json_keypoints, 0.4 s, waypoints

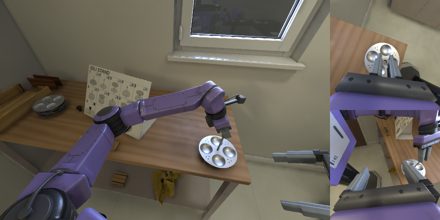R 364 -140 1091, -5 83 -56, 98 14 12, 94. L 559 -18 976, 22 -45 -86, -90 -43 0, 19. Base. Head 27 41. Camera 125 38 1416, 67 34 -66, 45 -89 0
{"right": {"points": [370.0, -239.6, 1158.7, 308.0, -148.5, 1084.5, 420.0, -132.4, 1098.3]}, "left": {"points": [532.5, 36.2, 1079.2, 541.7, -26.6, 975.5, 576.4, -9.9, 975.7]}, "base": [0.0, 0.0, 0.000], "head": [0.469, 0.722]}

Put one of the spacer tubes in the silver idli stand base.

{"right": {"points": [369.5, -239.9, 1159.1, 307.4, -148.9, 1085.0, 419.4, -132.7, 1098.7]}, "left": {"points": [532.1, 37.7, 1001.4, 542.2, -24.6, 897.8, 574.6, -9.0, 897.8]}, "base": [0.0, 0.0, 0.001]}
